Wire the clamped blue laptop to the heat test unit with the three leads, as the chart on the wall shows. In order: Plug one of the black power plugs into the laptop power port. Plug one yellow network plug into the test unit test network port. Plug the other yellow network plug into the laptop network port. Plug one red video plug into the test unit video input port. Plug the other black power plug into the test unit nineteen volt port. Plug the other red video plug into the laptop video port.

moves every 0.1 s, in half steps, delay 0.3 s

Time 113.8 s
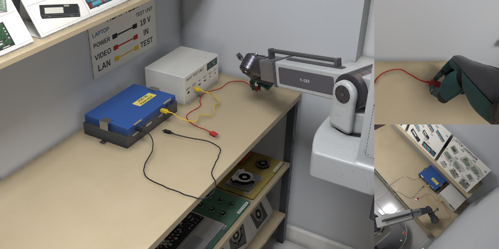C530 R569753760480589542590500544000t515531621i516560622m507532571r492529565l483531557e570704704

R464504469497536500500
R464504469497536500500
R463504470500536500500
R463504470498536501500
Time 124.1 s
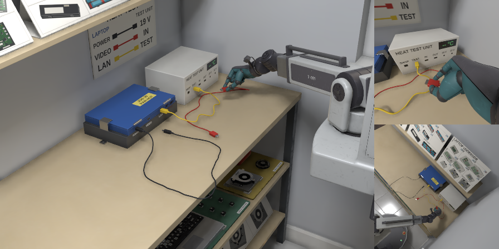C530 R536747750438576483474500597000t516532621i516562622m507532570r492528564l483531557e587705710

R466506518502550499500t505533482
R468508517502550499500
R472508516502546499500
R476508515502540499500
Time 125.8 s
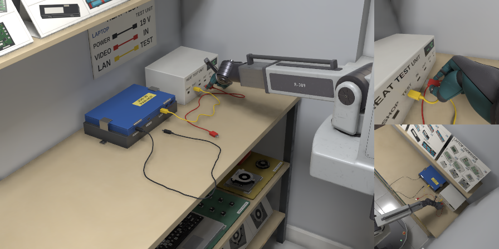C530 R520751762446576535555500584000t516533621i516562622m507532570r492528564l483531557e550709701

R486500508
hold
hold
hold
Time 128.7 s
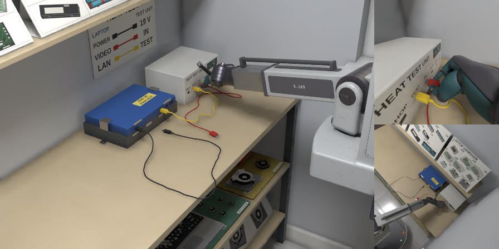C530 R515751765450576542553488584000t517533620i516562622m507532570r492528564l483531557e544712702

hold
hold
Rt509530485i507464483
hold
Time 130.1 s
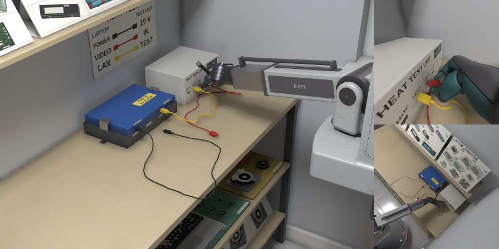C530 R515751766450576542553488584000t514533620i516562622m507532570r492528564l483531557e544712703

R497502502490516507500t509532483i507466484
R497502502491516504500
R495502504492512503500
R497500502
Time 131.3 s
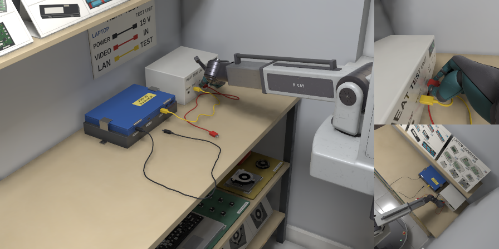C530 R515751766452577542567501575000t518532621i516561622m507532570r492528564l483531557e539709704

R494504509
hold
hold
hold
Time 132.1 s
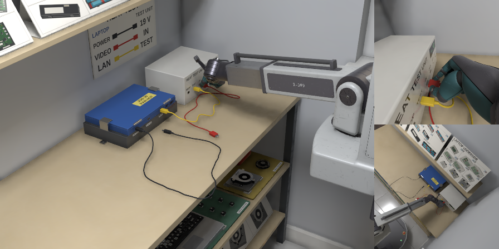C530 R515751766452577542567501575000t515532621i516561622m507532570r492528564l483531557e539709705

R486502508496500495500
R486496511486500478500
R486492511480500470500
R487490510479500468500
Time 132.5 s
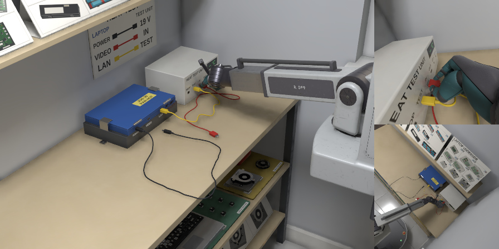C530 R514752766443567548566503575000t515532621i516562622m507532570r492528564l483531557e542714703

R489494508485500476500
hold
R494502505504500505500t510532483
R494508505513500520500
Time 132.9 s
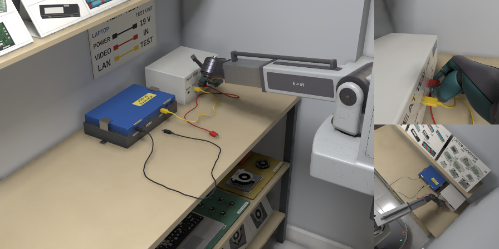C530 R513751767457582539567500575000t515532621i516562622m507532570r492528564l483531557e535707708

R492508503514500522500
R492506503
hold
Rt511531484
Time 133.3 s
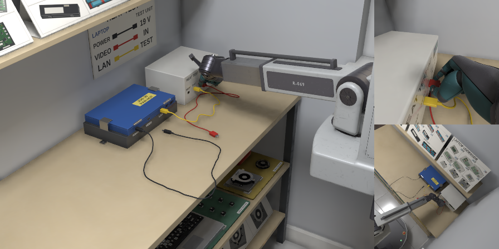C530 R513751767456580540567500574000t514533621i516562622m507532570r492528564l483531557e536707707

hold
R492506506506500508500
R494510505512500519500
R491508504507500512500
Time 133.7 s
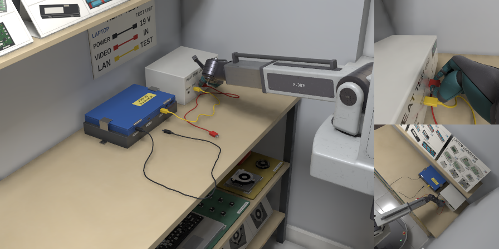C530 R513751767452577542567501574000t515533620i516562622m507532570r492528564l483531557e537709706

R488502507494500492500
R484498509486500478500
R484496509482500473500
R488498507490500487500t505532483i507465484
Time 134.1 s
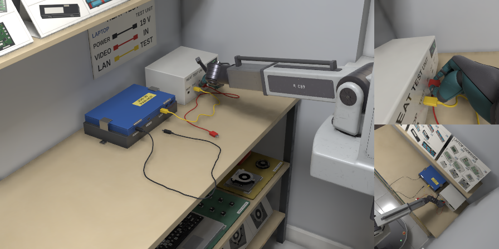C530 R513751767447571546567502574000t515533620i516562622m507532570r492528564l483531557e540711704

R494504505506500508500
R495506504509500516500
R492506503506500511500
R492504503502500503500
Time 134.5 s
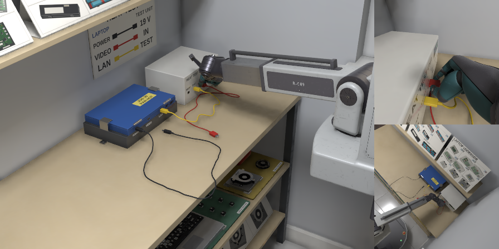C530 R513751767457582539567500574000t513533620i516563622m507532570r492528564l483531557e535707708

hold
R498502501t508530485i507466485
Rt504515494i503483495
Rt499500500i500501500r500500501
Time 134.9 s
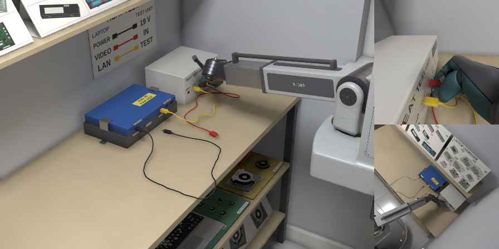C530 R513751767452577543567501574000t512534620i516563622m507532570r492528564l483531557e537709706

Rt499500500r500500499
R500502503t499500500r500500499
R508494497t500500499i500499500r500500499
R518478487t500499499i500501500
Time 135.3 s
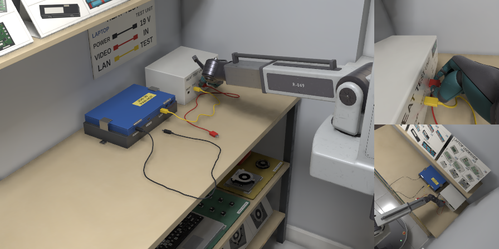C530 R513751767452577543567501574000t513533620i516564622m507532570r492528564l483531557e537709706

R527460470t501495499i500505500m500500502r500500501l500500501
R537450452500498500500t502491501i500508500m500501507r499500503l500499505
R535452431500496500500t502493502i499506500m500501506r499501509l500500509
R525464411500494500500i500502500m499502510r499501507l500500506
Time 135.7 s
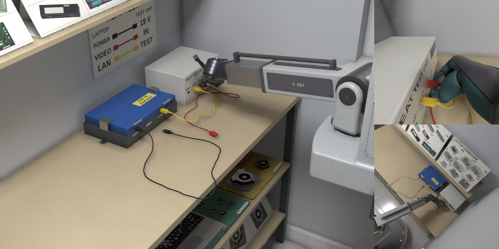C530 R515749766452577543567501574002t512531620i516565623m507532570r493528564l483531557e539707704

R503476400501494502500t501499501m499502506l500500505
R477486400501494502500m500502505r500501503l500500505
R458494404500494500500m500501503r500501503
R445500407500494500500m500501503r500501503
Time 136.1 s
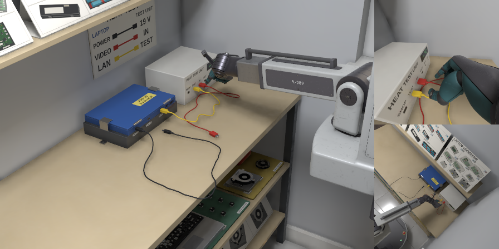C530 R522739751451576541565501576015t514523621i515572623m507533578r492529572l482531564e548698690

R437502407500494500500m500501503r500501502l500501502
R437502410500494500500m500501503
R437502410498494501500
R437502410498494501500l500501502
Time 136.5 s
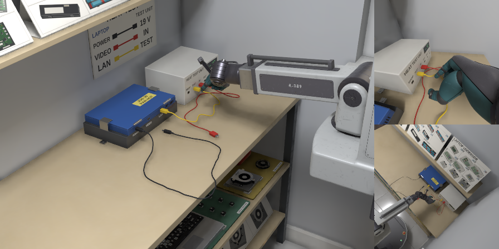C530 R514737729448576540562500579015t514523622i516572623m506535583r492530576l482530568e545697671

R437510410500494500500
R438522414501494502500
R441540422500494503500
R447560433498494501500
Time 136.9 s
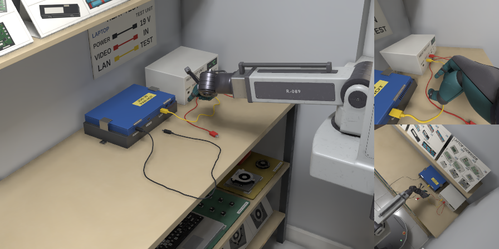C530 R501737709447575538559500581016t514523622i516572623m506536586r492531578l482531570e536697655

R456568448498494501500
R468564464
R482544479499496498500
R492518493
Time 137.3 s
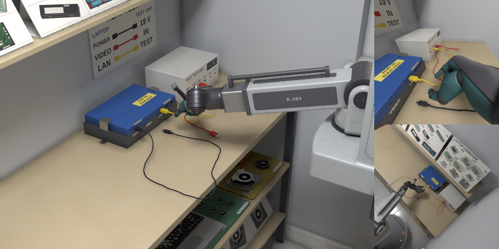C530 R489745692445574537555500583016t515523622i516572623m506536586r492531578l482532570e526704642

hold
R501500502498500501500
hold
hold
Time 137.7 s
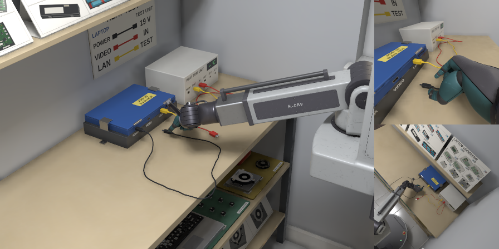C530 R484755686444575536553500585016t515523622i516572623m506536586r492531578l482532570e523712638

R492504509500498500500t501502500i500497500
R479512518500496500500t501508499i500491499m500499498r500500498l501500499
R474520522500494500500t501502500i500497500m500500501r499500500l501501500
R480526520t500499500i500503500
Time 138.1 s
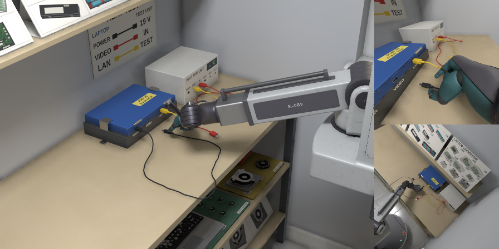C530 R484755686444575535553500585016t515523622i516572623m506536586r492531578l482532570e523712638

R488528514500498500500m500501501r500500501
R495524506l500500501
R498516501
R498506501
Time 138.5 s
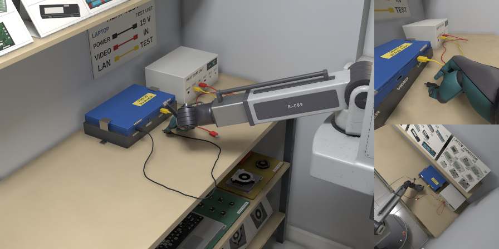C530 R480759689442574534551500586010t515526621i516568623m506536587r491531578l482532570e519716641

hold
Rt499499501
Ri500498500
Rt499503500i500493499
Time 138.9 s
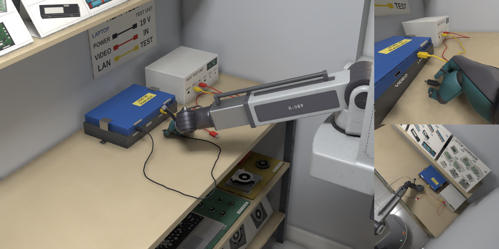C530 R479762690442574534551500586013t516525621i515571623m506537587r491531579l482532571e519719642

R498500504t499505500i500492499
Ri500495499
Rt499504500i500499500
Rt500504500
Rt500504500
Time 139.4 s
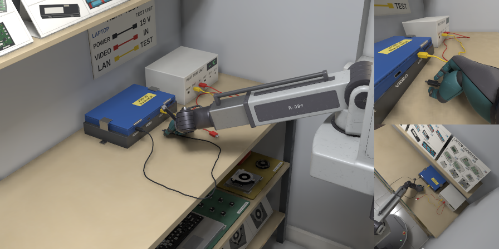C530 R479762690442574534550500586007t515528622i516564622m506537587r491531579l482532571e519719642

Ri500498500
Rt500506498i501494499r500500499l501500500
Rt501515494i503484496m500498496r500499496l501500497
Rt502523490i504476492l502499496
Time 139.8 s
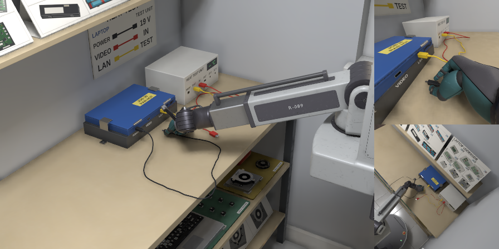C530 R479762690442574534551500586002t516533622i516564622m506537587r491531579l482532571e518719642

Rt505533482i507466483m500498496r500499496l502499496
R502486503t505534481i505467483m500498496r500499496l502499496
R505466504t507537479i506466481m500498496r500499496l501499496
R514446505m500499496r500499496l501499496
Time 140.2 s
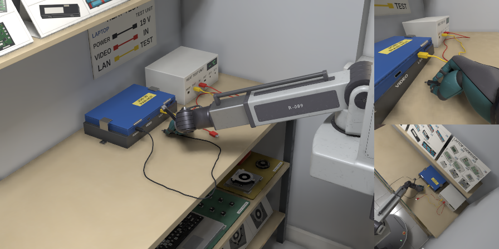C530 R479762690442574534551500586000t515536621i518557621m506535583r492531576l483531567e518719642

R525430506499502498500i507466482m500499496r500499496l501499496
R538420514500508500500m500499496r500499496
R551418521500514500500m501499496r500499496l500500498
R565432536500520500500m501499496r500499496
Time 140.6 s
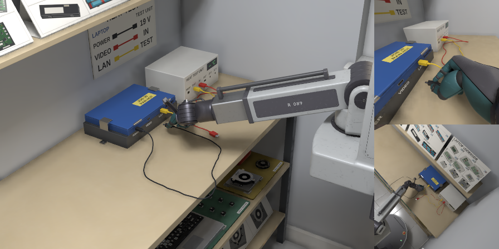C530 R481753691443575534551500586000t514537621i517557621m506533579r492529571l484530562e520713642

R574450552499522498500
R575472563496522495500m500500497r500500496l500501499
R574490572495520494500
R573500577494514492500
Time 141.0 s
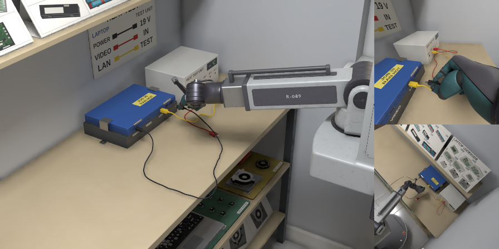C530 R493737696447575539560500580000t514538621i516558621m507532574r492528567l483530559e527698644

R573504580493506490500t508535479m500500498r500501497l501501500
R576506581492502489500
R575508579492502489500
R575510576494502492500
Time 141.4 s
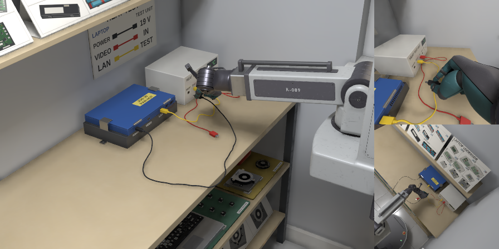C530 R510735712456579542569501572000t514538621i516558621m507532571r492528565l483531557e536694656

R577510575495502494500
R579512571496502495500
R582512569
R587514565t509536479
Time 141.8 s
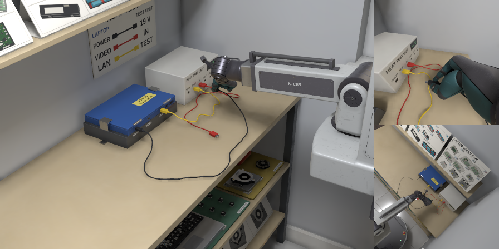C530 R527737728461584537570500572000t514538621i516558621m507532570r492529564l483531556e547693671

R589514561
R589516558
R589518558500502500500
R587518559
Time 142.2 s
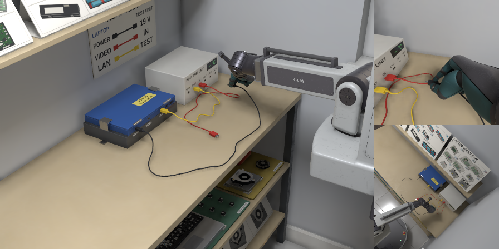C530 R545739743462585536570501571000t515538621i516558621m507532570r492529564l483531556e561694683

R583518563502502499500
R549520568504498502500
R498524574508492507500t503535478
R451524567510486510500
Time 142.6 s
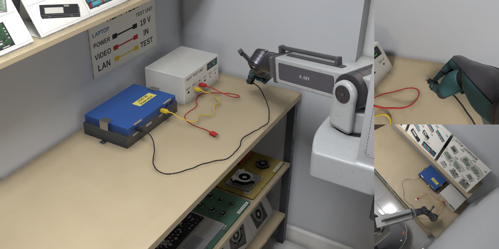C530 R565743756462585536570501571000t519539621i516558622m507532570r492529564l483531556e577697693

R417518553512480513500
R400514540512480513500t502534479
R398514534511482512500
R403510531507486510500
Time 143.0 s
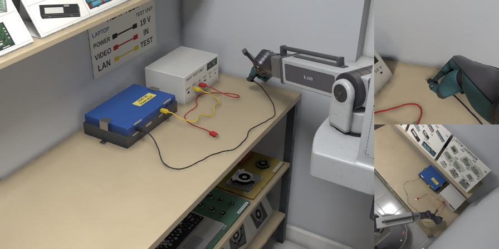C530 R562748770455581537565501576000t520539621i516559622m507532570r492529564l483531556e581702705

R418508527504492505500
R434506519501496502500
R452506513
R470502507t501534479i508464481
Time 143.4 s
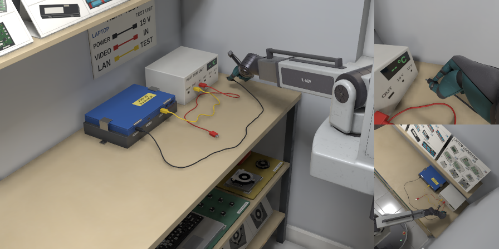C530 R542750778445575537555500583000t519539621i516559622m507532570r492529564l483531556e570708713

R488500504
hold
hold
R489502506500492500500
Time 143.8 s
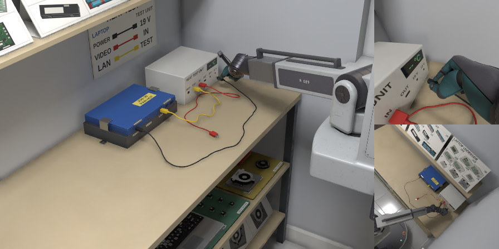C530 R534751780444575536555500584000t519539621i516559622m507532570r492529564l483531556e562710717

R480504510500486500500
R481502512500486500500
R486500508500488500500
hold
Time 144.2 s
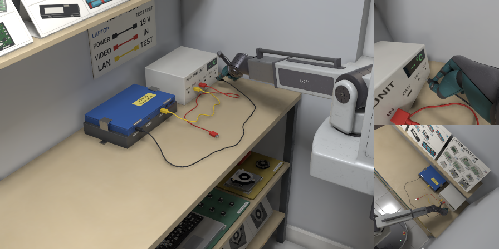C530 R532751781443575534551500586000t518539621i516559622m507532570r492529564l483531556e561710717

R497500502
R498500501
Rt501534479i508463480
R498500501
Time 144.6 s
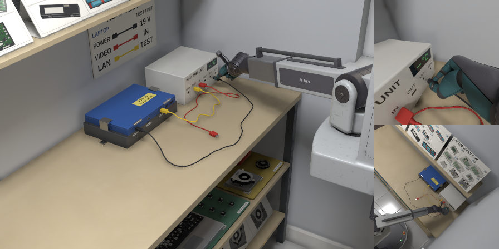C530 R530751782441575530545500589000t518539621i516559622m507532570r492529564l483531556e562710720

R494500505500496500500
R489500508500494500500
R489500508500494500500
R492500506
R495500504
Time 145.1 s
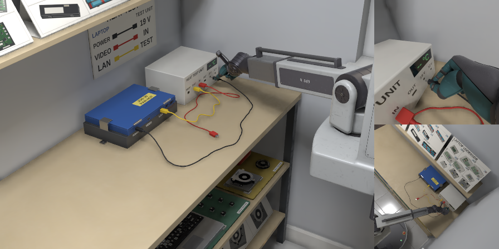C530 R529751782440575530545500590000t516539621i516559622m507532570r492529564l483531556e561710721

hold
hold
Rt510534480
hold
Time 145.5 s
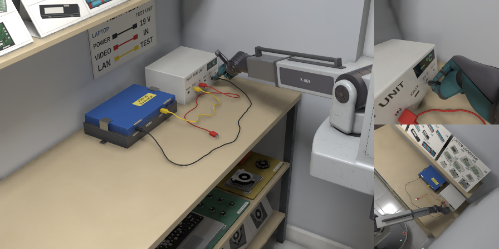C530 R527751784440575528542500591000t512539621i516558622m507532570r492529564l483531556e561710722

Rt513534480i507464481
hold
R498500501
R497500502
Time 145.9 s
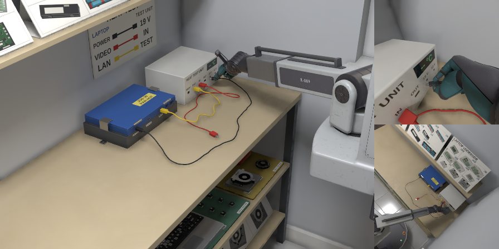C530 R527751784440575528542500591000t509539621i517558621m507532570r492529564l483531556e561710722

Rt513534479
R496500501
hold
R498500501t513535478i507465481
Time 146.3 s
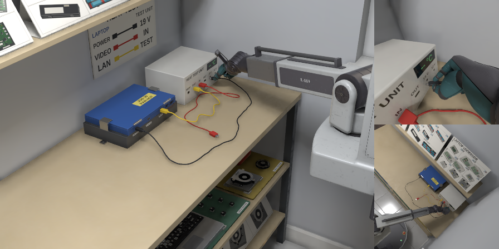C530 R527751784440575528542500591000t510539621i517558622m507532570r492529564l483531556e561710723

hold
R500502500500504500500
R502502499500514500500
R500500497498522501500t514535478i507465483
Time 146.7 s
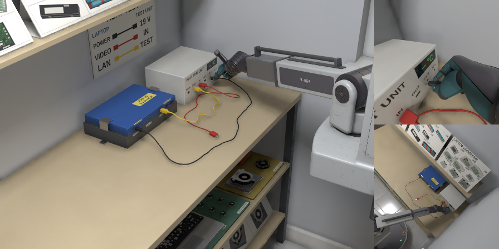C530 R527751784440575528542500591000t511539621i517558622m507532570r492529564l483531556e560710723

R500500497500528500500
R500500497499532498500
R499500498500536500500
R499498498500536500500
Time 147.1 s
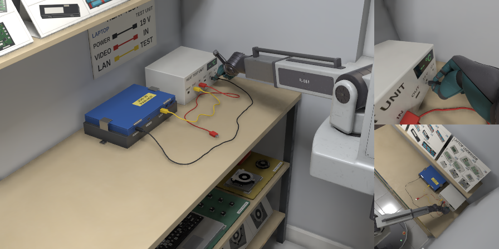C530 R527751784442574533550501586000t513539621i516559622m507532570r492529564l483531556e558710721

R502498499500532500500
R501500502500526500500
hold
Rt500536478i507467483
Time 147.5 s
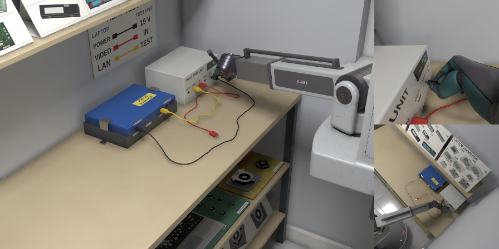C530 R528751783452575546570501572000t517538622i516558621m507532570r492529564l483531556e549710718

R500500500
Rt495534479i507466482
Rt494531482i506469485
Rt493527486i505473488
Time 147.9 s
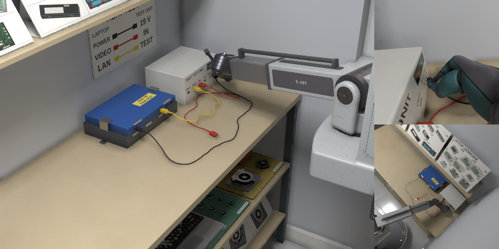C530 R528751783458574552578501563000t527539621i516557621m507532570r492529564l483531556e544710719

Rt492523488i504476490
R500502497500490500500t492521490i504478492
R504502495500480500500t495519491i504478492
R507500492500474500500t499518492i503479493
